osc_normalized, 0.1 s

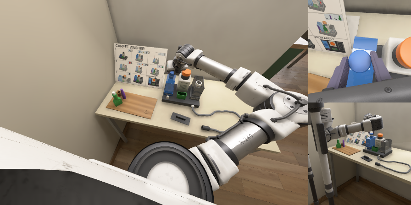R 823 69 965, 52 24 -82, 40 -92 -1, 41. Base. Camera 241 21 1381, 58 17 -80, 28 -96 0

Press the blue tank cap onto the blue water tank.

[-0.001, 0.001, -0.020, 0.000, 0.000, 0.000, 0.45, 0.000, 0.000, 0.000]
